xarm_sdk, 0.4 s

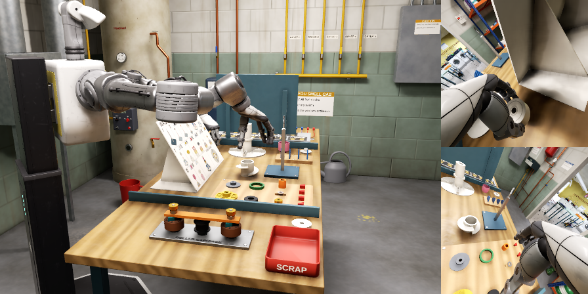R 533 -414 980, 0 0 -100, 100 0 0, 104, tips 9 -10 133, 25 112 135, 7 113 135, -11 113 131. L 680 124 834, 0 0 -100, -26 97 0, 48, tips 13 -18 134, 26 -83 135, 6 -83 135, -11 -45 61. Base. Camera -281 -1456 1324, 53 81 -26, 84 -55 -1
right.set_servo_cartesian([532.8, -413.9, 980.1, -179.8, -0.1, 90.0])
right.set_gripper_position(850)
right.move_thumb(8.8, -10.0, 133.1)
right.move_index(24.9, 112.2, 134.9)
right.move_middle(6.5, 112.7, 135.3)
right.move_ring(-11.4, 113.1, 131.3)
left.set_servo_cartesian([680.4, 124.5, 834.4, 179.9, 0.2, -165.2])
left.set_gripper_position(396)
left.move_thumb(13.3, -18.4, 133.7)
left.move_index(25.9, -83.3, 135.0)
left.move_middle(6.4, -82.7, 134.6)
left.move_ring(-11.1, -45.3, 60.7)
base.move(0.0, 0.0, 0.0)

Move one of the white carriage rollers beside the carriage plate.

right.set_servo_cartesian([532.5, -414.1, 980.0, -179.9, -0.1, 90.0])
left.set_servo_cartesian([679.8, 124.2, 928.8, 179.9, 0.0, -165.2])
left.set_gripper_position(273)
left.move_thumb(14.3, -39.5, 129.7)
left.move_index(24.4, -72.3, 133.1)
left.move_middle(6.3, -72.4, 131.9)
left.move_ring(-11.1, -46.9, 60.2)
base.move(0.0, 0.1, 0.0)
